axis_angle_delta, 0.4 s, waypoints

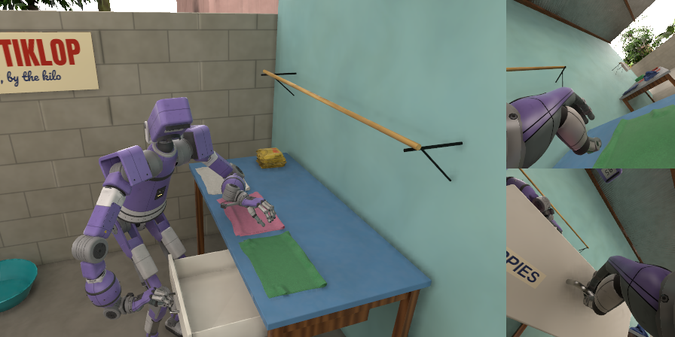R 360 -264 700, 78 50 -37, 31 21 93, 0, tips 16 40 122, 21 50 122, 5 57 124, -13 60 121. L 526 150 931, 73 -4 -68, -68 4 -73, 35, tips 15 -22 124, 21 -72 125, 4 -72 125, -13 -73 122. Base. Camera 1253 -1008 1804, -52 75 -42, 82 58 3

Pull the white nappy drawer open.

right position: -0.4 -0.5 0.1; rotation: 0.32 0.75 -0.59 0.2; thumb: 0.3 2.6 -1.2; index: -0.1 -0.7 -0.4; middle: 0.0 -0.6 -0.3; ring: 0.0 -0.3 -0.1
left position: 0.0 0.0 0.1; rotation: 0.00 -1.00 0.08 0.1; gripper: 3.5; thumb: 0.0 0.0 0.0; index: 0.0 0.0 0.0; middle: 0.0 0.1 0.0; ring: 0.0 0.0 0.0
base: 0.0 0.0 0.0
